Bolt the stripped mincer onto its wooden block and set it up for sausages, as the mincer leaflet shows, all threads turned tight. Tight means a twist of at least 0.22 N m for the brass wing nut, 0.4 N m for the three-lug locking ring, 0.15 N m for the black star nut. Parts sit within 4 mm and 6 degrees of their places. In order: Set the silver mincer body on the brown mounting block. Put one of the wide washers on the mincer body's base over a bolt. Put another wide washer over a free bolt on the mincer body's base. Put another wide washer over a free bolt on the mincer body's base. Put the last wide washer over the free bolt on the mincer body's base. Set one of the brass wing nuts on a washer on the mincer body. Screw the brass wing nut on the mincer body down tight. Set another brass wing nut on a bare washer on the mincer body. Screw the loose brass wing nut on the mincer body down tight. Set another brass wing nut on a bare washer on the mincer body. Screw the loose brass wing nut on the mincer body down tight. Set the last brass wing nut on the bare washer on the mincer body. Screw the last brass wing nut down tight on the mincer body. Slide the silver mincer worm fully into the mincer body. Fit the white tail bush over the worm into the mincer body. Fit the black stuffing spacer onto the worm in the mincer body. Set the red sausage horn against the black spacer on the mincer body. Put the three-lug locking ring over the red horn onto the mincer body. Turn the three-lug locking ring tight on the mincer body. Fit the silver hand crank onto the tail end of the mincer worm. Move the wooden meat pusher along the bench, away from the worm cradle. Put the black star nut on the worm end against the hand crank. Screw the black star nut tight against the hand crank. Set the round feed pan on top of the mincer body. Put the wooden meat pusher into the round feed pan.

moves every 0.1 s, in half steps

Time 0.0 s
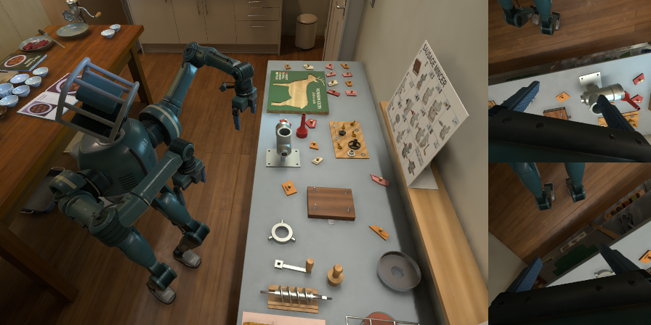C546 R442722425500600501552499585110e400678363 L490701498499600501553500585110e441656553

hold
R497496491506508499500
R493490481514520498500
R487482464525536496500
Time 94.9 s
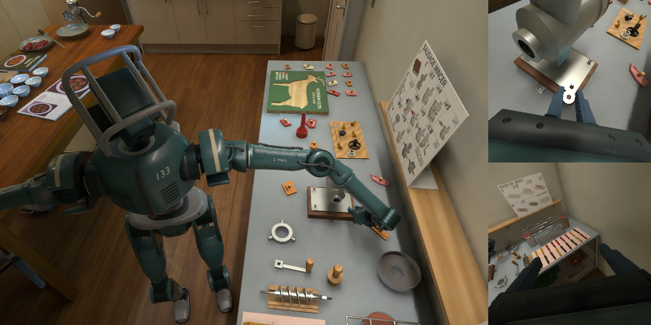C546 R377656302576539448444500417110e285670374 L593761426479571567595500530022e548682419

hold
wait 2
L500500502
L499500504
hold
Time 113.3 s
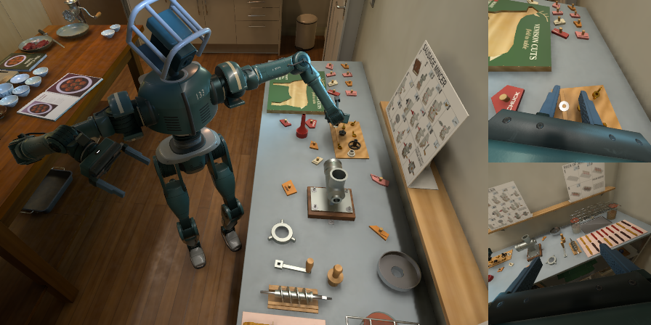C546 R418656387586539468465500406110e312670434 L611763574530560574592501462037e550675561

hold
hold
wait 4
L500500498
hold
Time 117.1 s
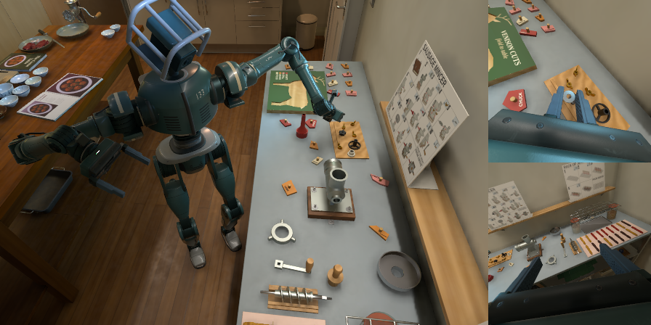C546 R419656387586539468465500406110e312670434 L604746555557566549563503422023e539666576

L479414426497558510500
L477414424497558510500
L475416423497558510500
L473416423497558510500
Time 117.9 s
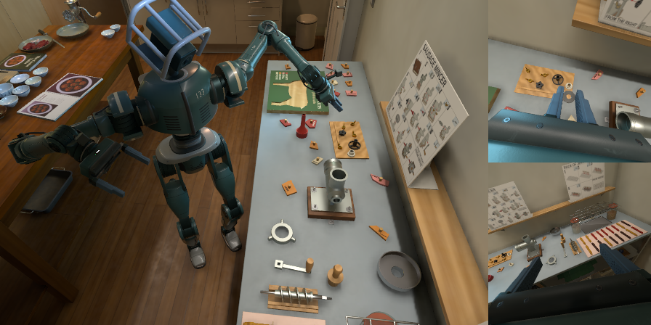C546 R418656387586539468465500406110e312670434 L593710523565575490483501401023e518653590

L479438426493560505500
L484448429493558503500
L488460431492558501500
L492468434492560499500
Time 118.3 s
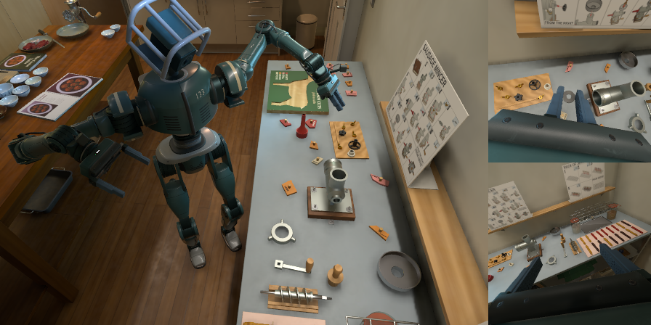C546 R418656387586539468465500406110e312670434 L590699508553575461444496417023e516653591

L493474436492560499500e525538498
L491476436492558497500e533546493
L491478438492558497500e541546486
L491478440492558497500e546544478
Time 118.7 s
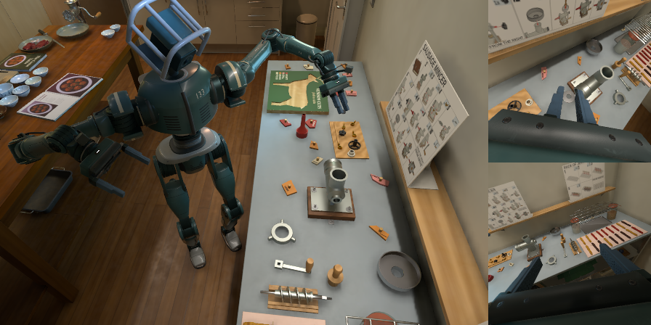C546 R418656387586539468465500406110e312670434 L588694495532571438415494448023e523661589

L489476440492558497500
L488476442492558497500
L488476442492558497500
L488476444492558497500
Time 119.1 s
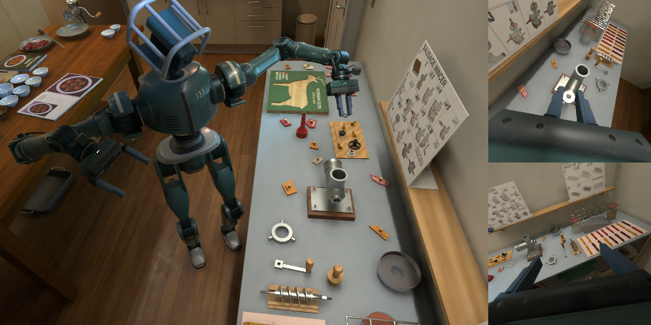C546 R418656387586539468465500406110e312670434 L586689482504567426401494489023e534668581

L488476444492558497500
L488476446492556497500
L488476448492556497500
L488478448492556497500
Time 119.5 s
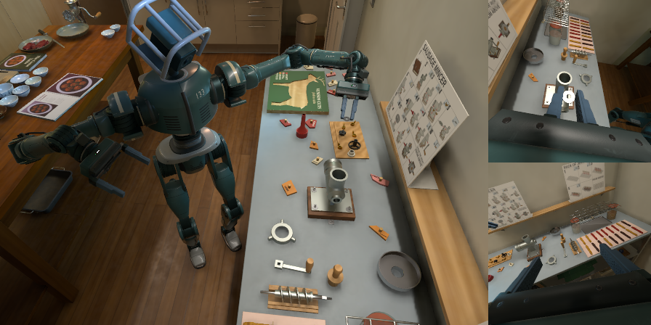C546 R418656387586539468465500406110e312670434 L583684471474563427405496531023e546671566

L489480454492552499500
L492482460492546499500
L494484471494534497500
L495490479496524497500
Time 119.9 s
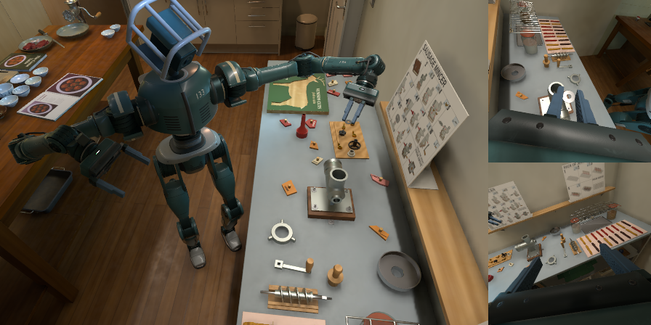C546 R419656387586539468465500406110e312670434 L581680463454560435419500558023e555672549

L498496490
L499500496500504500500
L500500500
hold
hold
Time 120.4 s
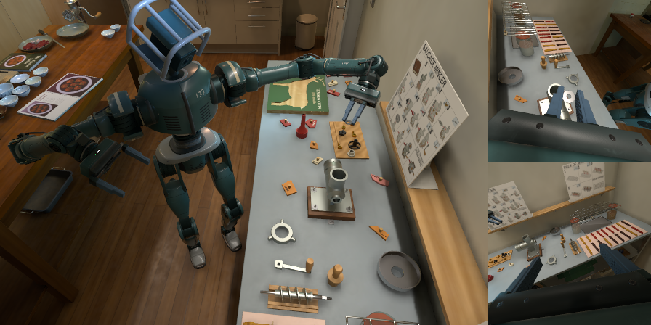C546 R418656387586539468465500406110e312670434 L581680462451560437421500561023e556672546

R500506500e500508500 L500506500e500504500
R500518500e500518500 L500518500e500516500
R500532500e500532500 L500530500e500532500
R500542500e500540502 L500542500e500540500
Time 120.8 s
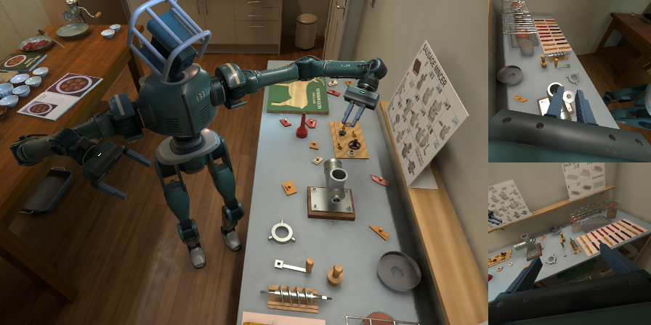C546 R418660387586539468465500406110e312674435 L581683462451560437421500561023e556675546

R500552500e497544504 L500552500e499544504
R500550500e497544504 L500552500e499544504
R500546500e500544502 L500546500e500542500
R500540500e500542500 L500540500e500542498
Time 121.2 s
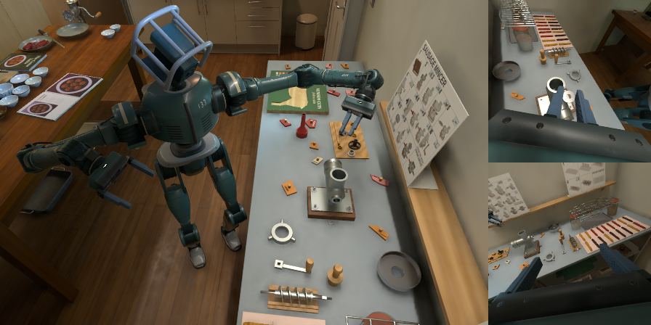C546 R419670387586539468465500406110e311683435 L581694462451560437421500561023e556684546

R500542500e500542500 L500542500e500542498
R500542500e500542500 L500544500e500542500
R500542500e500542500 L500542500e500542500
R500542500e500544500 L500542500e500542500
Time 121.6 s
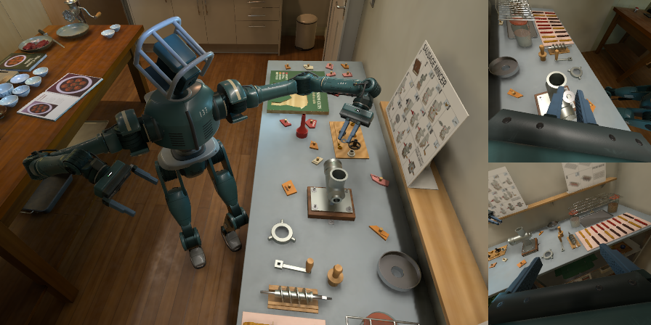C546 R419679387586539468465500406110e311692435 L581703462451560437421500561023e556693546

R500544500e500544500 L500544500e500544500
R500544500e500544500 L500544500e500544498
R500540500e500544500 L500542500e500544498
R500544500e500546500 L500544500e500544498
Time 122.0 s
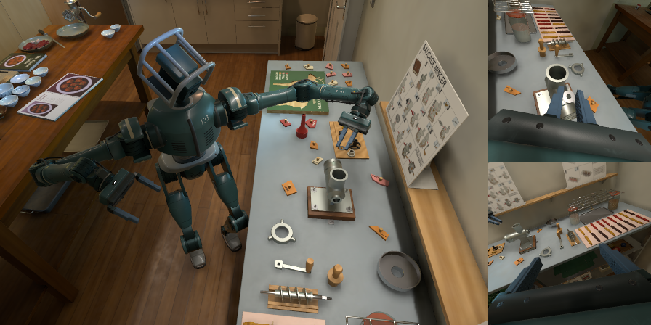C546 R418688387586539468465500406110e311701435 L581712463451560437421500561023e556703546

R500544500e500546498 L500542500e500546498
R500536500e503544494 L500534500e501544496
R500520500e503530494 L500522500e501530496
Le500512498
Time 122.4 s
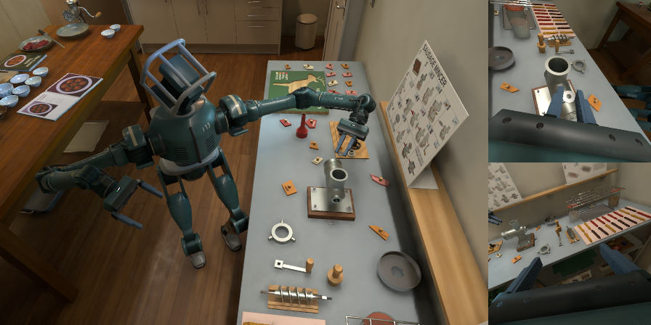C546 R418696387586539468465500406110e312710434 L581720462451560437421500561023e556711546

hold
R500502500
hold
hold
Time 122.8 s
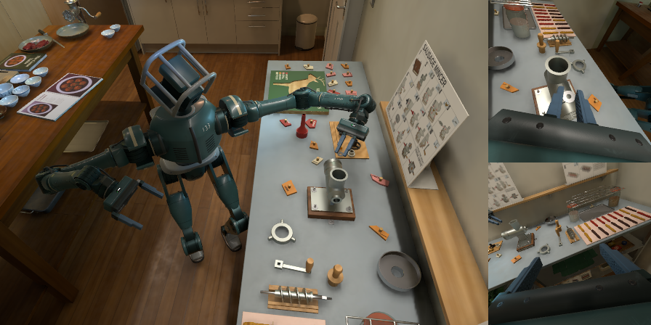C546 R419696387586539468465500406110e312710434 L581720462451560437421500561023e556711546

L507502519498494500500
L516502543494488497500
L528502569489482494500
L535506588487476494500
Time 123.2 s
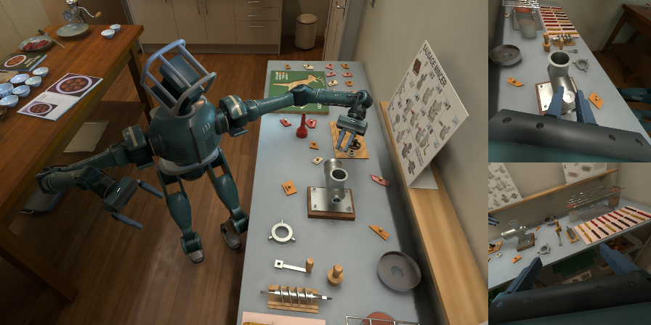C546 R419696387586539468465500406110e312710434 L584720471458558431416504554023e553712555

L540514597487476492500
L540526595488480488500
L539556575497494481500
L535586550506510473500
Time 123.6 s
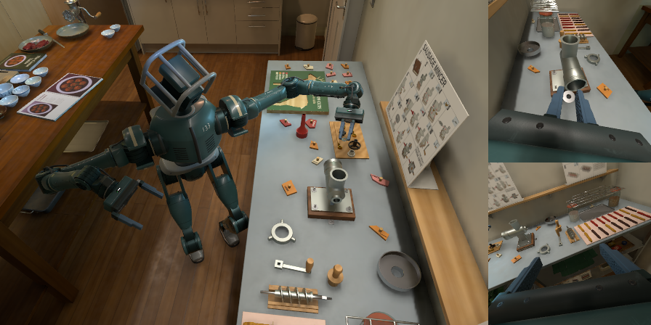C546 R418696387586539468465500406110e312710434 L593726490473556422411516542023e544712570

L530608519515524470500
L521612493518530472500
L515604464518526485500
L511588439516520498500
